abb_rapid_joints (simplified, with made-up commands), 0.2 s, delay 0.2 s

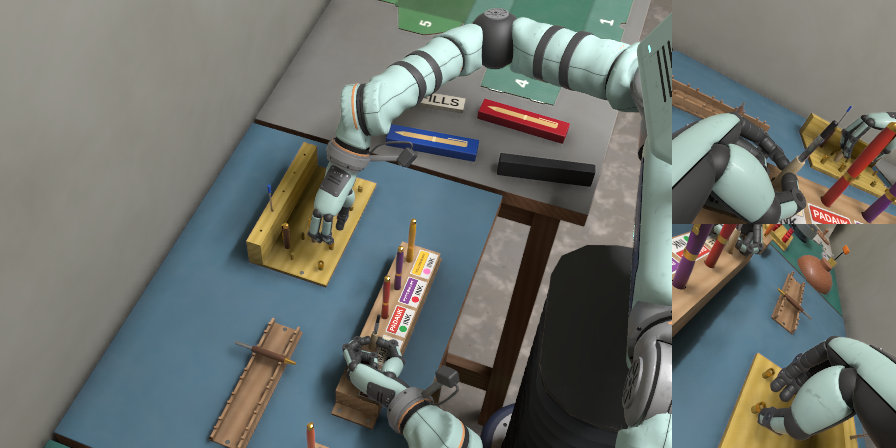R joints 74 46 -55 97 100 -72 14, 532 -43 911, 0 -1 -100, 39 92 -1, 18, tips 13 24 105, 17 54 106, 4 54 106. L joints 14 64 -33 132 4 -19 142, 431 129 912, 17 -96 -23, -98 -18 2, 0, tips 15 -30 90, 16 -48 91, 5 -37 54. Torso joints 204. Base. Camera 319 777 1999, 15 -60 -78, -97 -24 0
T_ROB_R: MoveAbsJ [73.7,46.3,-55.3,97.1,100.5,-71.9,13.9], v10, fine, tool0;
T_ROB_R: g_MoveTo 17.6;
T_ROB_R: Set_thumb [12.6,24.1,104.7];
T_ROB_R: Set_index [17.3,54.4,105.7];
T_ROB_R: Set_middle [3.6,54.4,105.7];
T_ROB_L: MoveAbsJ [14.2,64.4,-32.6,131.8,3.9,-18.6,142.1], v10, fine, tool0;
T_ROB_L: g_MoveTo 0.3;
T_ROB_L: Set_thumb [14.6,-29.6,90.2];
T_ROB_L: Set_index [15.7,-47.6,91.4];
T_ROB_L: Set_middle [5.4,-37.4,54.0];
Set_torso [204.2];
Set_base [0.0,0.0,0.0];

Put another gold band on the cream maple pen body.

T_ROB_R: MoveAbsJ [71.1,45.0,-54.5,96.4,98.2,-71.6,13.0], v80, fine, tool0;
T_ROB_R: Set_thumb [12.8,24.2,104.7];
T_ROB_R: Set_index [17.3,54.3,105.7];
T_ROB_R: Set_middle [3.6,54.3,105.7];
T_ROB_L: MoveAbsJ [14.1,64.2,-32.7,131.7,3.8,-18.6,142.0], v10, fine, tool0;
T_ROB_L: g_MoveTo 0.0;
T_ROB_L: Set_thumb [15.0,-31.9,89.2];
T_ROB_L: Set_index [16.1,-43.3,88.9];
T_ROB_L: Set_middle [5.5,-37.5,53.9];
